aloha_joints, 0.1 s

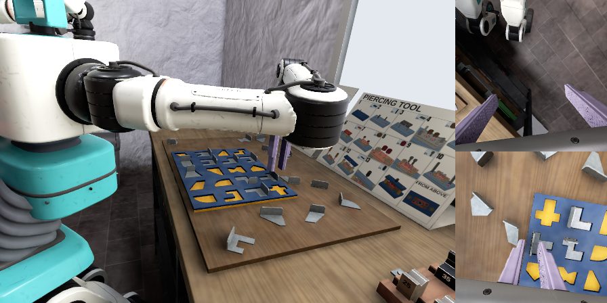R joints 94 74 -86 102 93 -98 -24, 425 -413 59, 0 0 -100, -78 62 0, 24. L joints 150 61 -122 122 -57 96 -108, 331 276 182, 0 1 -100, -31 95 0, 128. Torso joints 290. Base. Camera -229 -604 350, 82 44 -36, 50 -86 8
[2.612, 1.071, -2.136, 2.124, -0.996, 1.670, -1.880, 1.00, 1.647, 1.297, -1.494, 1.778, 1.622, -1.713, -0.415, 0.19, 0.290, 0.000, 0.000, 0.000]

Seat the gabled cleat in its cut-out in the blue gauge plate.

[2.612, 1.069, -2.136, 2.124, -0.996, 1.669, -1.880, 1.00, 1.651, 1.299, -1.478, 1.702, 1.615, -1.736, -0.656, 0.19, 0.290, 0.000, 0.000, 0.000]
